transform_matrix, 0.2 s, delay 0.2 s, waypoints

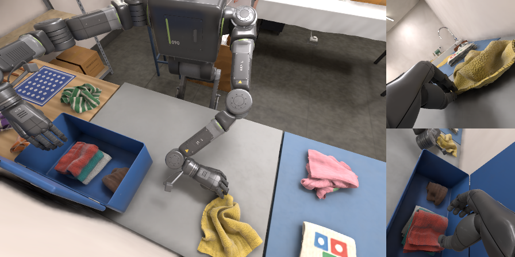R 604 -291 1011, -3 -8 -100, 40 91 -9, 53, tips 15 12 124, 21 80 126, 4 80 125, -12 81 121, -27 83 110. L 602 279 800, 14 58 -80, -19 -78 -60, 0, tips 14 -43 124, 21 -53 126, 4 -53 125, -12 -49 122, -28 -50 109. Base. Camera 786 221 1514, -53 -14 -84, -25 97 0
right matrix: -0.917 0.397 -0.034 0.604 0.398 0.913 -0.083 -0.291 -0.002 -0.089 -0.996 1.011; gripper: 0.053; thumb: 0.015 0.012 0.124; index: 0.021 0.080 0.126; middle: 0.004 0.080 0.125; ring: -0.012 0.081 0.121; little: -0.027 0.083 0.110
left matrix: 0.972 -0.186 0.143 0.602 -0.235 -0.778 0.583 0.279 0.002 -0.600 -0.800 0.800; gripper: 0.000; thumb: 0.014 -0.043 0.124; index: 0.021 -0.053 0.126; middle: 0.004 -0.053 0.125; ring: -0.012 -0.049 0.122; little: -0.028 -0.050 0.109
base: 0.000 0.000 0.000

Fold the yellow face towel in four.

right matrix: -0.918 0.396 -0.032 0.605 0.398 0.914 -0.079 -0.291 -0.002 -0.085 -0.996 1.012; middle: 0.004 0.081 0.125; ring: -0.012 0.082 0.121
left matrix: 0.972 -0.192 0.133 0.603 -0.234 -0.790 0.566 0.284 -0.004 -0.582 -0.814 0.803; gripper: 0.013; thumb: 0.015 -0.032 0.124; index: 0.020 -0.061 0.125; middle: 0.004 -0.060 0.125; ring: -0.013 -0.060 0.122; little: -0.027 -0.062 0.109
